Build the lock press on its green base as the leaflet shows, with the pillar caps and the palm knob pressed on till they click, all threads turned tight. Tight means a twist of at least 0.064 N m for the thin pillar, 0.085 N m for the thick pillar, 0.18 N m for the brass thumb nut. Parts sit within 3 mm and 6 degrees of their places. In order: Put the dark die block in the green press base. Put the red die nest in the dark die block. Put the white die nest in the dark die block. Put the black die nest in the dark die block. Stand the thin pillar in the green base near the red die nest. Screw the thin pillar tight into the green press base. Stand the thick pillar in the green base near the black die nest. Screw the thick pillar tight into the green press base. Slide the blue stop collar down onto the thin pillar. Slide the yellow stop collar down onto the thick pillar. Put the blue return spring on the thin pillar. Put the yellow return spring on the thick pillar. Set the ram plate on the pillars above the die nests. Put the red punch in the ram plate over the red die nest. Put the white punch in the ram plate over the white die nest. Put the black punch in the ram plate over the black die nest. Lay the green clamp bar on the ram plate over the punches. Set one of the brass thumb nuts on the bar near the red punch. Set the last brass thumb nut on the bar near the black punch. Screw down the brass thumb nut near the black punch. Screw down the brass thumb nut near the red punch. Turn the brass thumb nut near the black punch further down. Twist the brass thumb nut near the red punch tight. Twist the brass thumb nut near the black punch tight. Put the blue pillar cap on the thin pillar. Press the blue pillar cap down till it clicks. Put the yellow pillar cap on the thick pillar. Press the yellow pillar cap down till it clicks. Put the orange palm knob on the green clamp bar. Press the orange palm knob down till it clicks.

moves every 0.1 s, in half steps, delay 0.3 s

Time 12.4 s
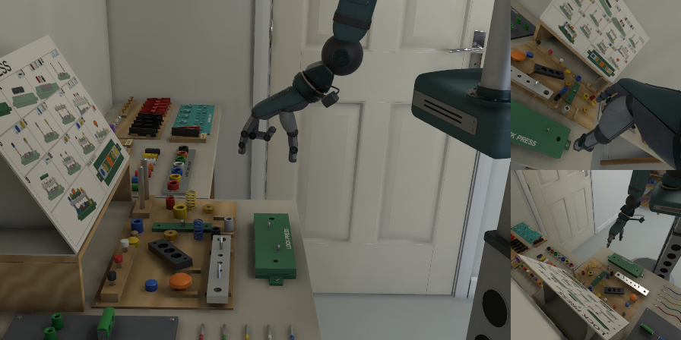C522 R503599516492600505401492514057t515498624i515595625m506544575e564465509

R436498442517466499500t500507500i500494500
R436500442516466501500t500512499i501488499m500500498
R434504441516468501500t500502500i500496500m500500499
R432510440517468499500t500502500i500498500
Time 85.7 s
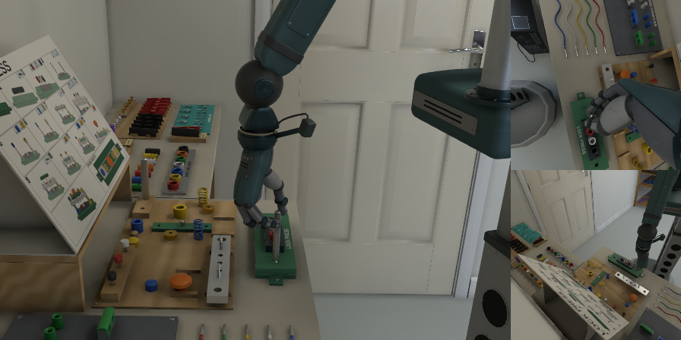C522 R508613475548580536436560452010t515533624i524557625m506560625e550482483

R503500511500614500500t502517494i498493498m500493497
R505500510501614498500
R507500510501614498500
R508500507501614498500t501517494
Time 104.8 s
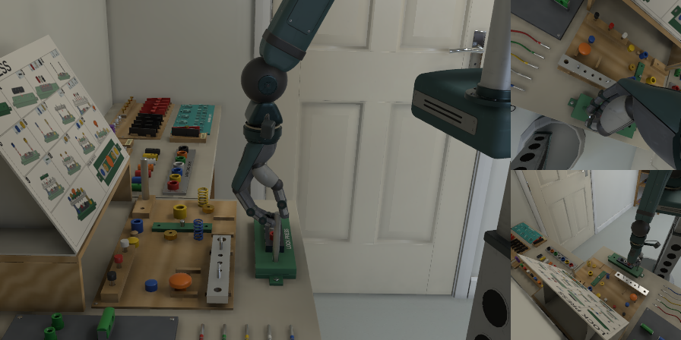C522 R508613476556580477426560531006t514534624i525558625m506551623e550480488

R508500502500614500500
R508500500501616498500
R509500498501614498500
R509500497500614500500
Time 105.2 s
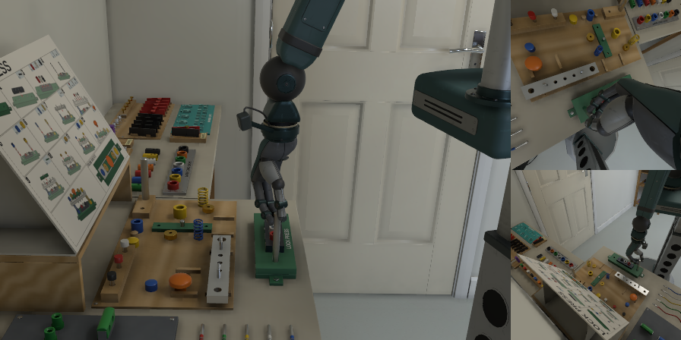C522 R509613476520580443473560575006t514534624i525558625m506551623e552477490

R508500494500614500500
R506500493500612500500
R504500493500596500500
R504500495500574500500
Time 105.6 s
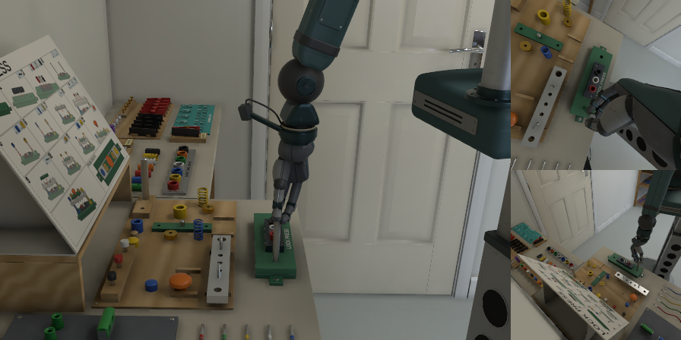C522 R509613476472580447537560571006t514534624i525558625m506551623e554475488

R501500498500542500500
R500500500500516500500
hold
hold
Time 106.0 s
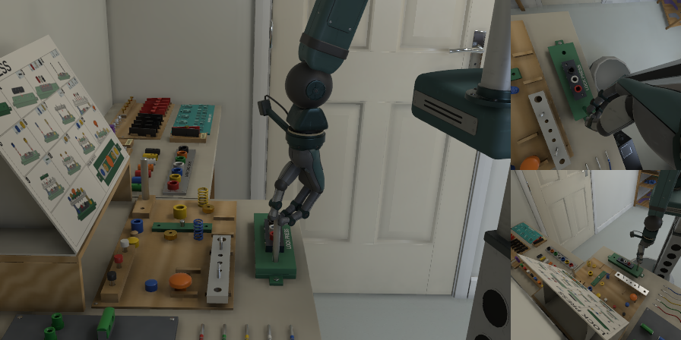C522 R509613475446580473572560535006t514534624i525558625m506551623e555474484

Ri497493498m499495498
Rt502511496i498496498m500499499
Rt501502499i499502500m500508501
Rt501495501i500507501m501514502
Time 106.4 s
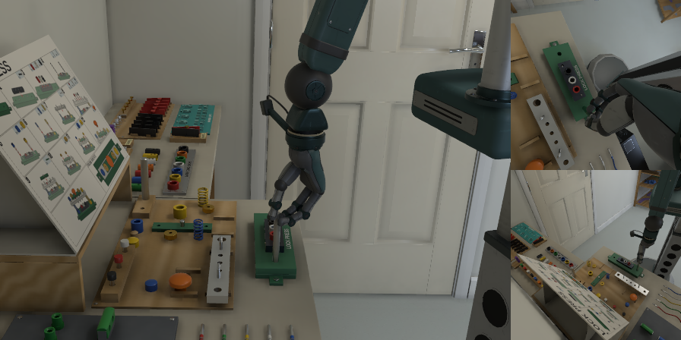C522 R509613475445580475573560533006t514534624i525558625m506551623e555474483

Rt501494501i500507501m500514502
Rt501494501i499506501m500512502
Rt501497501i499502500m500505501
Rt500499500m500501500
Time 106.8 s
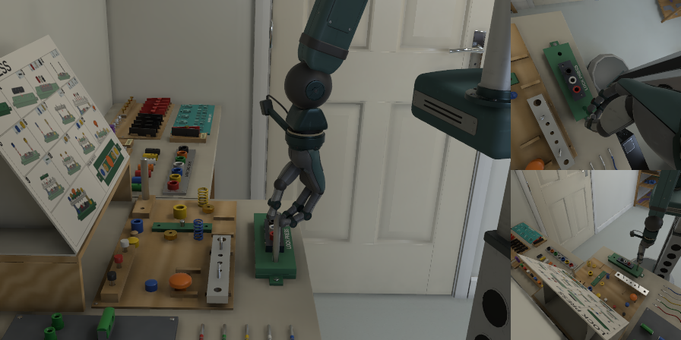C522 R509613475445580475573560533011t514532624i524561625m506556624e555474484

Rt500501500m500498500
hold
R500500500500496500500
R499500504500472500500
R496500505500444500500
R493500508500416500500
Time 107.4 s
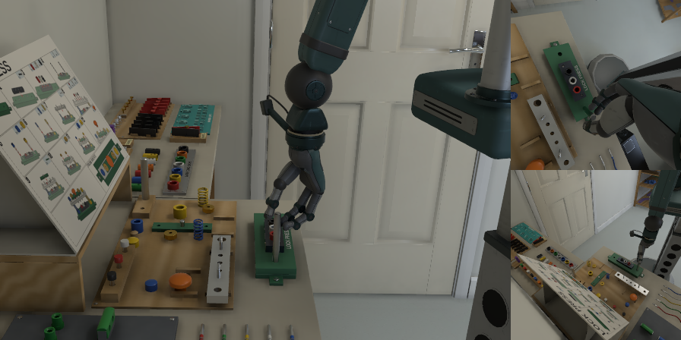C522 R509613475445580475573560533023t515528625i523565626m506566626e555474484

R491500508500396500500
R490500505500388500500
R491500503500386500500
R489500501500386500500
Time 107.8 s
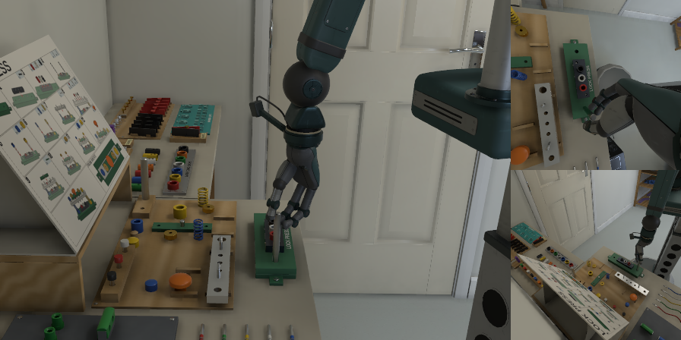C522 R509614476458580457556560557022t515528625i523565626m506565626e555474486

R488500499500386500500
R488500497500384500500
R489498495499384502500
R492500491499386502500
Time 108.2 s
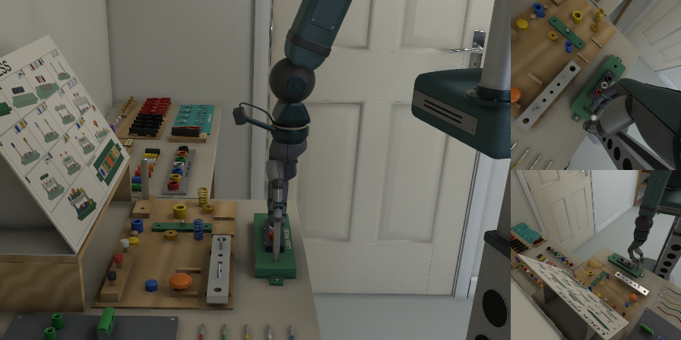C522 R508614476503580440496560580022t515528625i523565626m506565626e553476490

R495500490500386500500
R497500489500386500500
R499500489500386500500
R501500488500386500500
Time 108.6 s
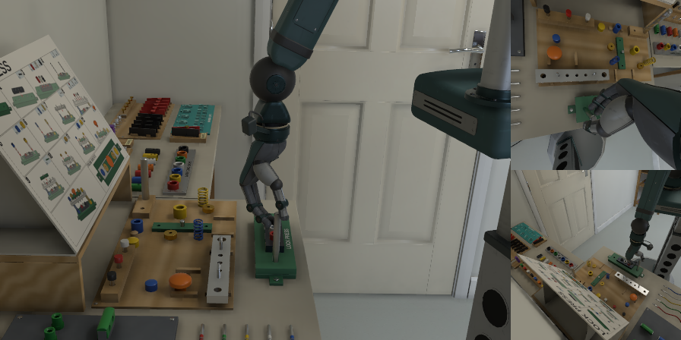C522 R508614475547580462438560550022t515528625i523565626m506565626e550479489

R501498488500386500500
R505500489500386500500
R507500490500384500500
R510500493500386500500
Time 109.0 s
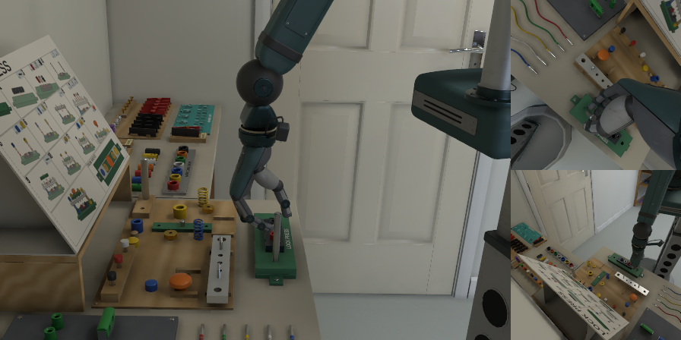C522 R508614475560580509421560488022t515528625i523565626m506565626e549482486

R512500495500386500500
R513500498500386500500
R513500500500386500500
R510498501500386500500
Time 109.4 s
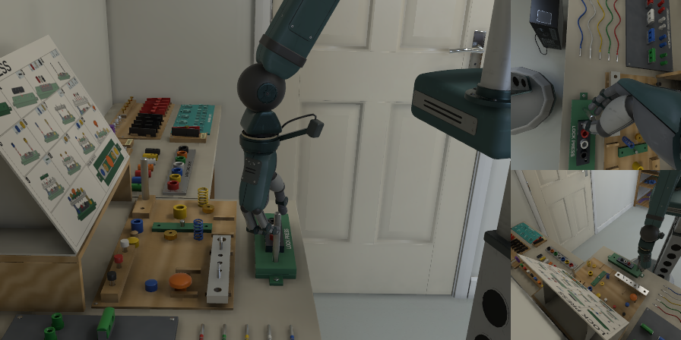C522 R508614474533580550456560433022t515528625i523565626m506565626e550482481

R512498503500388500500
R509500505500404500500
R507500506500426500500
R503500503501458498500
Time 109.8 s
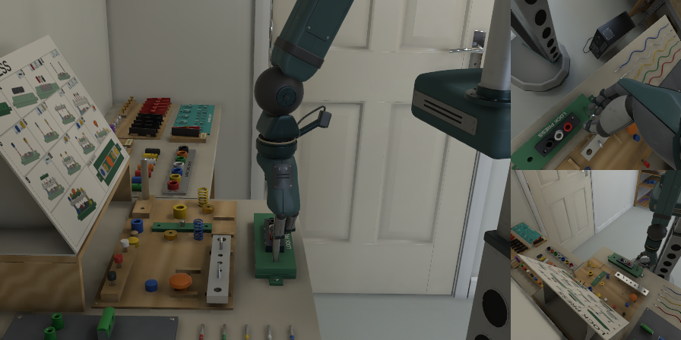C522 R509614474485580558520560423022t515528625i523565626m506565626e553479478

hold
R500500500500498500500
hold
hold
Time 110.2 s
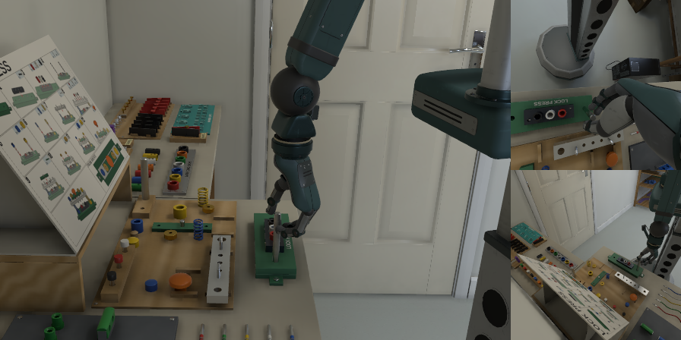C522 R509614475457580542557560444022t515528625i523565626m506565626e554477478

Rt500506500i500494500m500495500
hold
Rt500506500i500494500m500494500
Rt500500499i500494500m500494500
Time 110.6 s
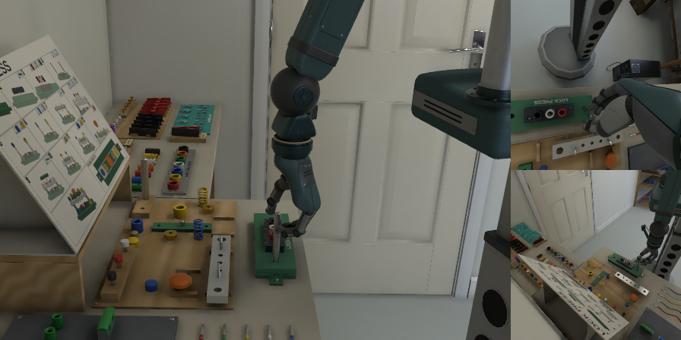C522 R509614475456580542558560445022t515528625i523565626m506565626e554477478

Ri500499499m500494499
Rt500500499i500500499m500493499
Rm500493499
hold
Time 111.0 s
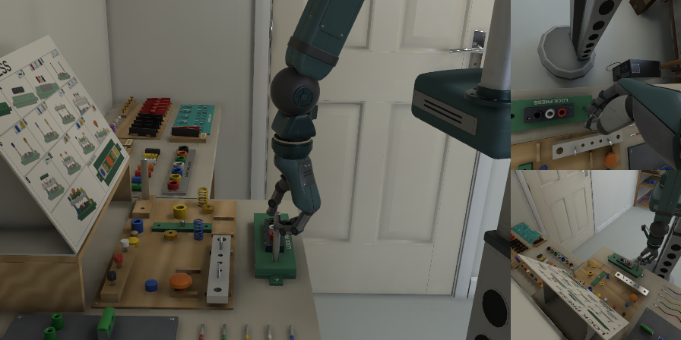C522 R509614474456580542558560445013t515531625i524560626m506559626e554477478

Rt500507498i499496499m500497498
Rt502520493i498490496m499491494
Rt504532487i497484494m499485491
Rt503526490i498487495m499489494
R502500501500504500500t503524491i498486495m500496498
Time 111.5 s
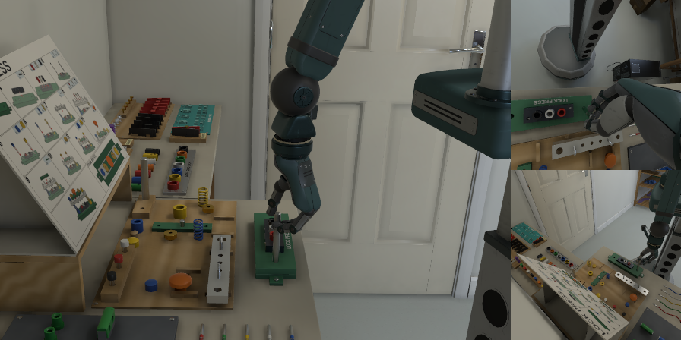C522 R509614474456580542558560445011t515532624i524560625m506555626e554477478

R501500498500524500500t504527488i497483493
R499500496500550500500t505530486i496481492
R497502495499578502500t506531485i496480491m500498499
R495502494499598502500
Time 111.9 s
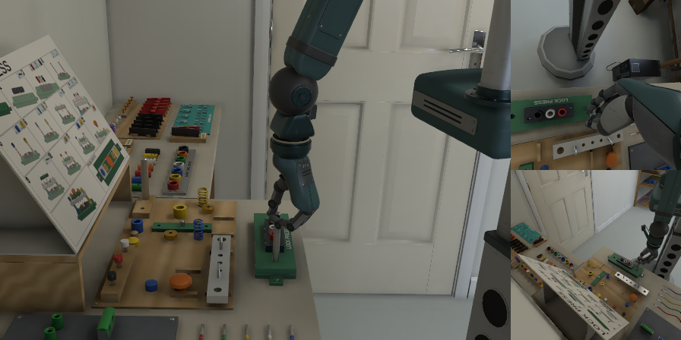C522 R509613475458580543556560443003t514535623i524560625m506546621e554477478

R493502496499606502500m500498500
R492500498499608502500
R492500498500608500500t507529486i495485494m499494496
R492502500500608500500
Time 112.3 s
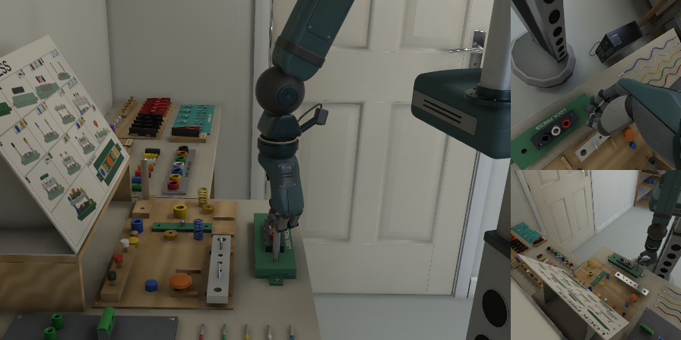C522 R508613475489580559515560422001t513536623i526558625m506546621e552479479

R491502502499608502500
R491502503499610502500
R490500505499610502500
R490500505499608502500t510530486i496483493m500491496
